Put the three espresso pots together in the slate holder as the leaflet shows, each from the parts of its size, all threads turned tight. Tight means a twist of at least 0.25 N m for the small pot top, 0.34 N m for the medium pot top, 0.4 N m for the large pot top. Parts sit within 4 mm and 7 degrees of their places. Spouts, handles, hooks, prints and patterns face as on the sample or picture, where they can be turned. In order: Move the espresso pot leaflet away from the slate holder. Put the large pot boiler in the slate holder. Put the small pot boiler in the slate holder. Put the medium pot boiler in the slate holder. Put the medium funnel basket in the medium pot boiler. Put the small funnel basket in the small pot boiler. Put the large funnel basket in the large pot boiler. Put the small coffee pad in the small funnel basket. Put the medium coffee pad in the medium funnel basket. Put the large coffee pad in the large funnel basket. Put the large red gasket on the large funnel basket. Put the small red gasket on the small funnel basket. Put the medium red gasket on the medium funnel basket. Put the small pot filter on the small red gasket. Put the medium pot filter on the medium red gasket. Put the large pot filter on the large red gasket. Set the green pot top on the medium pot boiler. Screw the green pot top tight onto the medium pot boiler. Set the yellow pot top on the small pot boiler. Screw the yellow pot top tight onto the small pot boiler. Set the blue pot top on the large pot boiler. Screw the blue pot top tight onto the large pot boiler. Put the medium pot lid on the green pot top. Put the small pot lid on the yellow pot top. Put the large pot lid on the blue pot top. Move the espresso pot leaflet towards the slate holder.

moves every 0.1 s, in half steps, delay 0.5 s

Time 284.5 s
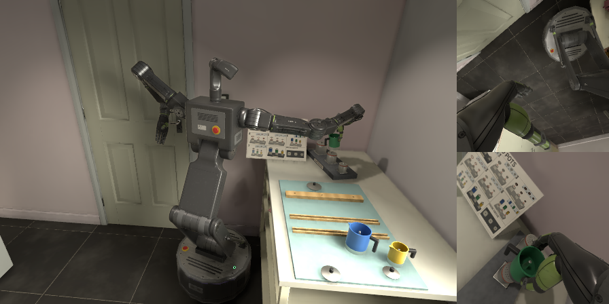C525 R667649627500600500469500595059t515510624i524585625m506584625r490543556l478542551e615615570 L398656642497530405516406470096t515512623i521394624m504394625r487393622l472396602e377557642

R502514501
R504512501
R508508502
R510506503
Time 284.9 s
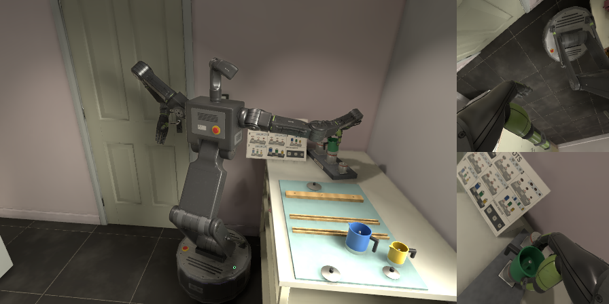C525 R665655625500600500469500595059t515510624i524585625m506584625r490543556l478542551e614615565 L398656641497530405516406470096t515512623i521394624m504394625r487393622l472396602e377557642

hold
R500500500
hold
hold
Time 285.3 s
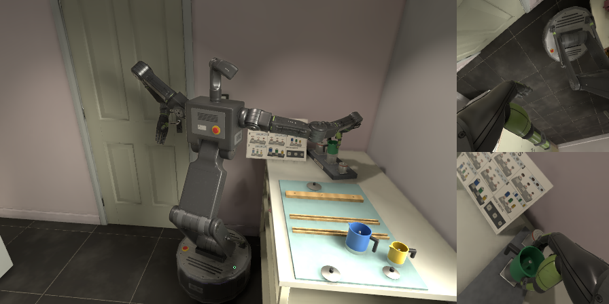C525 R667659625500600500470500595059t515510624i524585625m506584625r490543556l478542551e614617567 L398656642497530405516406470096t515512623i521394624m504394625r487393622l472396602e377557642

R498500499t500508500i500496500m501496500
Rt500503500i500499500m500499500
R498498499t500499500i500501500m500501500
Rt500497500i500503500m500503500
Rt500495500i500505500m500505500
Rt501488500i500511500m500511500r500498503l501498503
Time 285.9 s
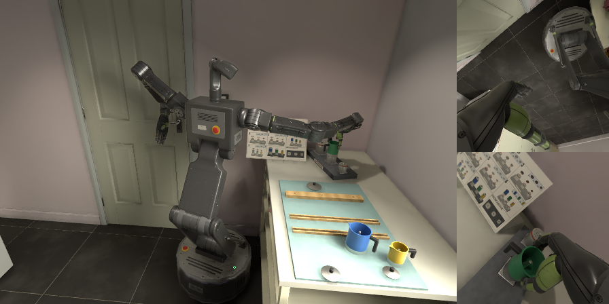C525 R668659626500600500470500595061t515509624i524586625m506584625r490543556l478542551e614617568 L398656642497530405516406470096t515512623i521394624m504394625r487393622l472396602e377557642

Rt500491500i500507500m500509500r500499503l501497504
Rm500505500r500498506l500499503
Rt500499500r500499503l500500502
Rl500500502
R498494499r500500502
R498478499l500500502
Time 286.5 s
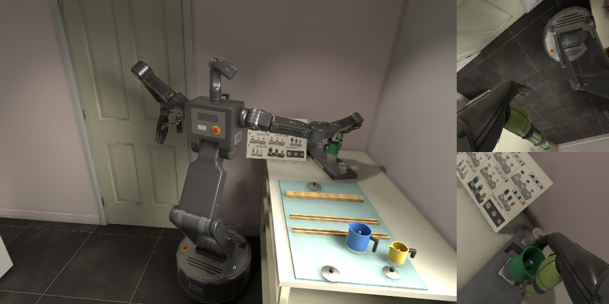C525 R668660625500600500470500595078t515501625i524595626m506593626r490542558l478541553e614617568 L398656642497530405516406470096t515512623i521394624m504394625r487393622l472396602e377557642

R498460499r500500502
R499442496500504500500r500500502l501500502
R500438485500508500500
R502458465500518500500r500500502
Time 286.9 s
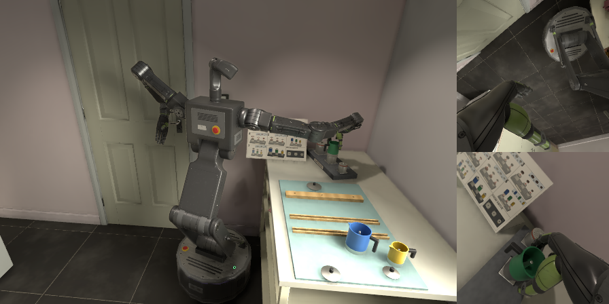C525 R668659625500600500470500595083t515498624i524595625m506596625r490541562l478540556e614617568 L398656642497530405516406470096t515512623i521394624m504394625r487393622l472396602e377557642

R503484447500530500500r500499501l500499501
R503498438500536500500
R504502437500536500500
R506504437500536500500e466432436
